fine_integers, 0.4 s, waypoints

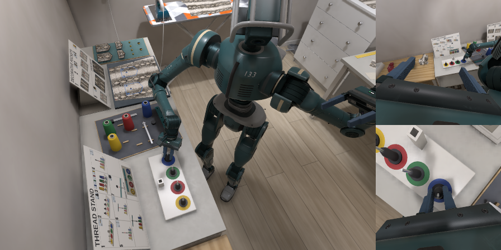R 424 -131 57, 33 10 -94, 31 -95 0, 23. L 172 385 550, 78 -54 -33, -63 -68 -38, 110. Base. Camera 830 314 1080, -48 -38 -79, -63 77 1
42388,-13093,5662,-30037,-4861,-5383,2258,17191,38549,54966,21605,-12059,17523,11000,0,0,0

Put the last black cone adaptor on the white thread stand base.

42386,-13087,4296,-30017,-4869,-5394,0,17194,38557,54960,21603,-12058,17524,11000,-6,-4,0
